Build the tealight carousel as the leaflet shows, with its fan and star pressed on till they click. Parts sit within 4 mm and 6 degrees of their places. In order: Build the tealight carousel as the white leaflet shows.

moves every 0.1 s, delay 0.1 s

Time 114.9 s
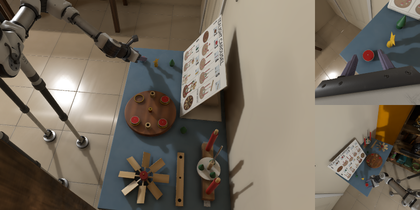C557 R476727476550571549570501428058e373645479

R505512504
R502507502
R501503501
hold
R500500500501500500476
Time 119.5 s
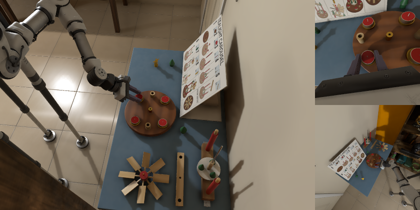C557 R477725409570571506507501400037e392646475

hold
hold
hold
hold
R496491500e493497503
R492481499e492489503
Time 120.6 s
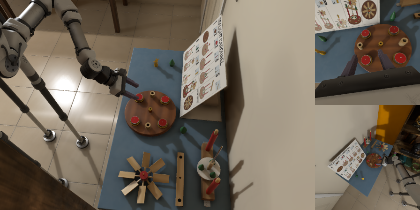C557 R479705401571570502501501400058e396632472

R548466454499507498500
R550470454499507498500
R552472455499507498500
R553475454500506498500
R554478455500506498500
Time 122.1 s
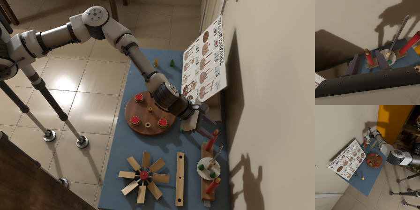C557 R548686344573565479473500404045e446632422

hold
hold
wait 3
R500500501
hold
hold
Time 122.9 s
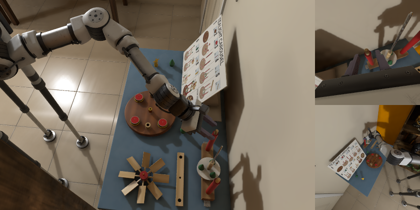C557 R548686345574564479473500404045e446633422

hold
R503507498
R507514497
R510520496501501500500
R510520497
R508517497
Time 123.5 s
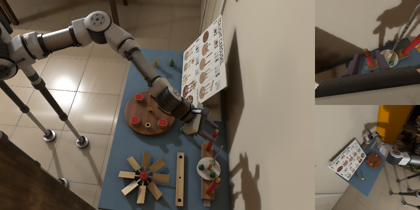C557 R551692344573565479472501404045e447637419

R506513498
R504507499
hold
hold
R500500500500500500467
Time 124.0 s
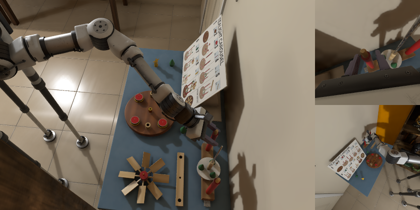C557 R553697343574565479472501404045e448639417

hold
hold
hold
hold
hold
hold
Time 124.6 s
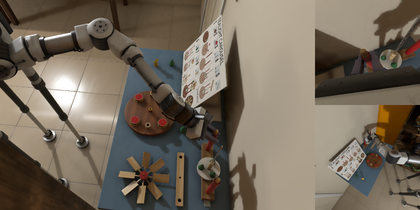C557 R553697343574565479472501404020e448640417

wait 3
R500492500e500492499
R500484500
R500476500
R498474502500499500500
R492469510500496500500
R483466521500494500500
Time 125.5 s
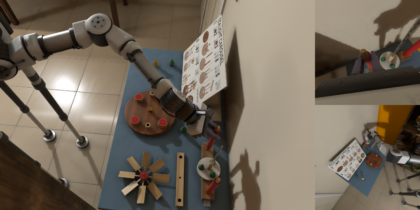C557 R553687344574564480473501404020e447632419

R472468537500491500500e480472535
R462475548500490500500e473471543
R456483555500489500500e467475548
R453488557500489500500e463478547
R453493558500489501500
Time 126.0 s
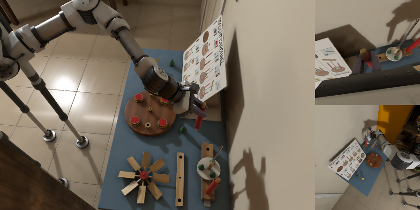C557 R534674367577564493491501400020e433620440

R453496558500489501500
R453499558500489501500e457494541
R452502559500489500500e454507543
R452505559501488500500e453511540
R453510557500488500500e451506534
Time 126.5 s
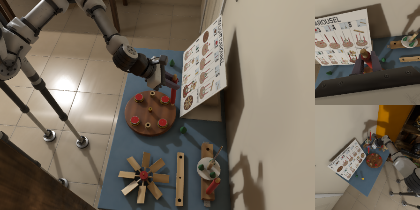C557 R512673393576564506507501400020e411619461

R459517550500489501500e457507527
R466524542500490501500e466509520
R478527527500493501500e481514513
R489524514500496500500e494513505
R497514504500498500500
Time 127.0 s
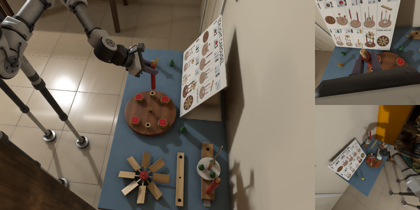C557 R495682413574565518523501403020e397623470

R499505501
hold
hold
hold
R500502500
R500504500
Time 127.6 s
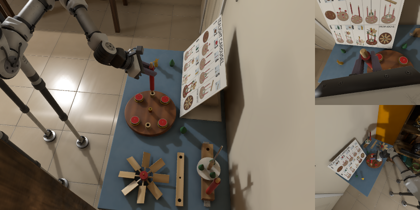C557 R495685414574565519524501403020e397624470

R500505500
R500505500
R500505500
R500505500
R500506500
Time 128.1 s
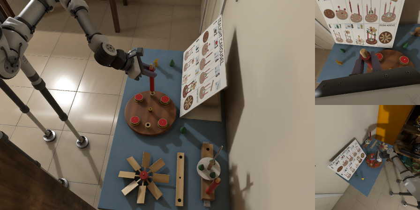C557 R495687414574565519524501403020e398626470

R500507500
R500508500
R500509500
R500510500
R500509500
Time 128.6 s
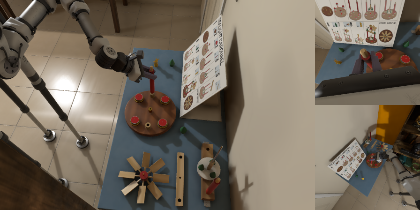C557 R495691414574565519524501403020e399629471

R500506500
hold
hold
R500501500500500500517
hold
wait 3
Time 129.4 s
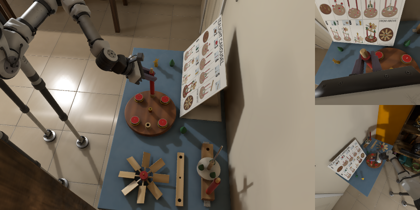C557 R495693414574564519524501403020e399630471

hold
hold
hold
hold
hold
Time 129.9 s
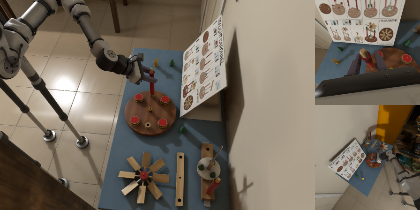C557 R495694414574565519524501403037e399630471

hold
R496492499
R491483498
R486473496
R484467495
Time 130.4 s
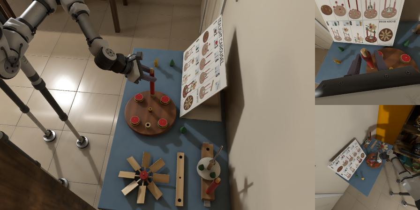C557 R493689413574564519524501403037e396626471

R483457489500502500500
R485451481500504501508
R499456465500507501500e510485492
R516468452500510502500e534500485
R530486442500511502500
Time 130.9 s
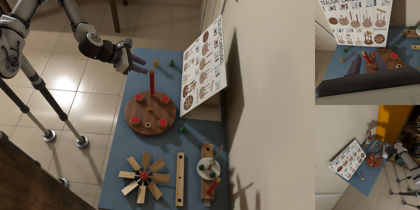C557 R488668402575565514517501402037e398617468

R536497440500511502500
R536504438500511501500
R535506438499511501500
R533506436499511500500
R532505436500510500500
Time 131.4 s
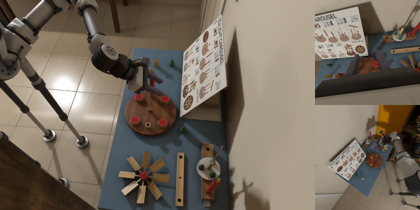C557 R507668369574568498497501400045e424619450

R530503435500511500500
R529502435500511499500e535505454
R529501435499512499500
R529501434499512498500
R530504435499512498500
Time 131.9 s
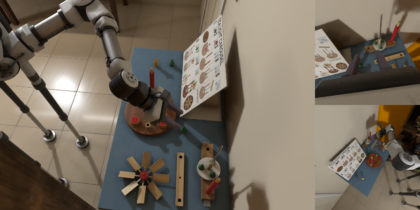C557 R520668340572567485479501402045e442623427

R531508436500511498500
R534516440500511498500
R535523445499511498500e517522450
R534531457499509498500e512523457
R529534468499507498500
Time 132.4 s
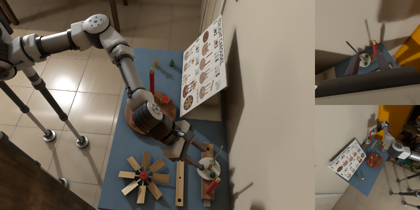C557 R536675309570566471461501408045e451632402

R521531481
R514523491500502499500
R508513498
hold
hold
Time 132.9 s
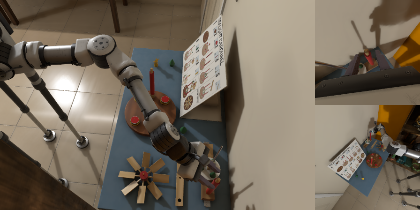C557 R544686302569565468457501410045e453639394

hold
R503507499
R507515498
R509520496
R509519496
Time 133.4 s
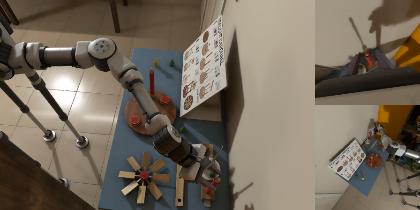C557 R547691302569565468457502410045e453642392

R507517496499501500500
R506513498
R504508499
hold
hold
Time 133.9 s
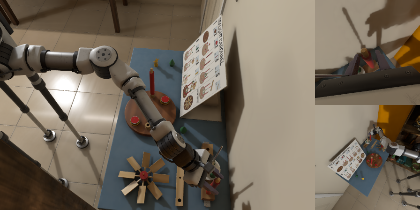C557 R549697300569564467456501410045e453646389

R500499500500500500467
hold
R501500499
hold
hold
hold
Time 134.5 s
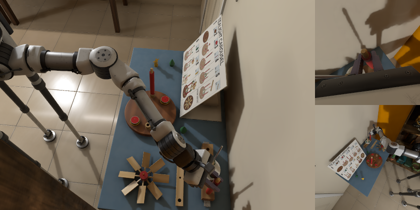C557 R549697300569564467456501410020e453646389

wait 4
R500492500
R500484500
R499476501
R498474503500499500500
R492469510500497500500e499477513
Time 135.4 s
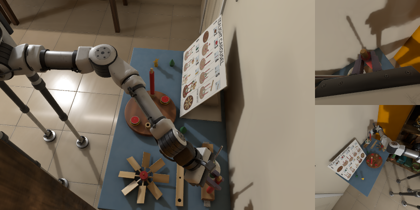C557 R549689301569564467456501410020e453642390

R483466520500496500500e497472527
R471468536500494500500e494472544
R462474548500493501500
R456482555500493501500
R454489557501493500500
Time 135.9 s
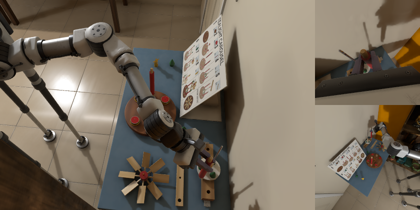C557 R536675316572564473464500407020e449630412

R453493557501493500500
R453496557500492501500e472485555
R453499558500492501500
R453501558500492500500
R453505557500493500500
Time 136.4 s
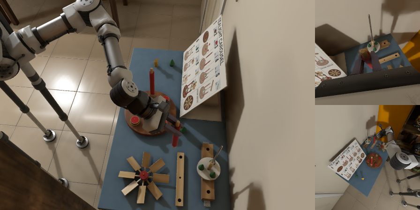C557 R513673344575564482476501403020e435624440

R454510556500493501500
R459518550500493501500
R466524541500493500500
R479527526500495500500
R490523514
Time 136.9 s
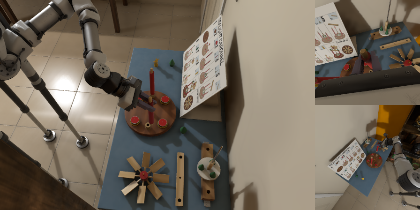C557 R492680368576564491488501401020e419628458

R497514504500498501500
hold
R500501499
hold
hold
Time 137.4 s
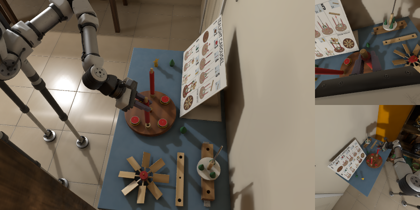C557 R491685370576565493490501400020e419630458

R500502501
R501504501
R501505501
R500505500
R500505500
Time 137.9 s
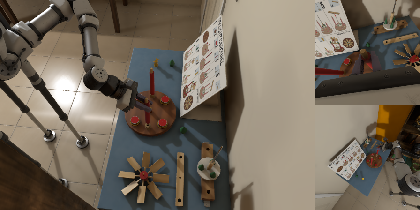C557 R491687370576565493490501400020e419631458

R500505500
R500506500
R500507500
R500508500
R500509500
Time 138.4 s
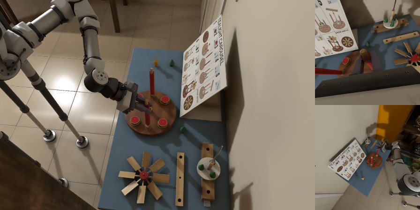C557 R491690370576565493490501401020e420633458

R500510500
R500509500
R500506500
hold
hold
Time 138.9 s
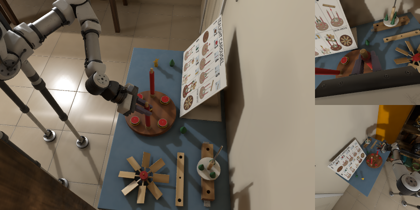C557 R491693370576564493490501401020e420635458

hold
R500501500501500500517
hold
hold
hold
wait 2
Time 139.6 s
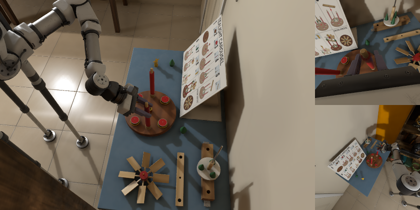C557 R491694370576564493490502401037e421635458

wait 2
R496493501
R491484501
R486474502
R484468502e487474507
R483457501500501500500
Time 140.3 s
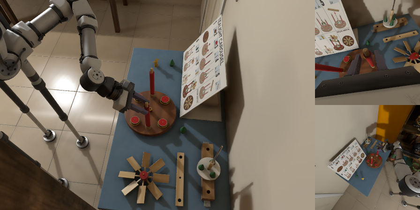C557 R486683371576564493490501401037e417629459

R488451499500502500497
R509457489500503499500
R534471478499504499500
R552488467499504499500
R556499463500504499500
